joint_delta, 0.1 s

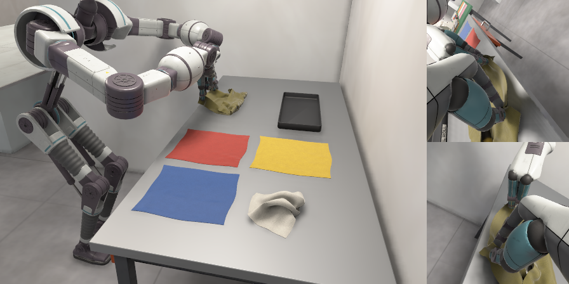R joints 103 30 -78 108 89 -63 -12, 600 115 916, -8 -1 -100, 4 100 -1, 0, tips 23 49 152, 27 68 153, 9 56 79. L joints 83 74 -58 119 103 -56 -67, 612 274 914, 33 -4 -94, 10 100 0, 0, tips 21 -47 152, 25 -66 153, 9 -56 78. Torso joints 404. Base. Camera 1013 -1356 1435, -22 87 -44, 97 24 0

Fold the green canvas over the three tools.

R504495512478531487491500t501517494i502484494m500500500 L523476504472514449530500t501493498i500504499m500500501 B500500500
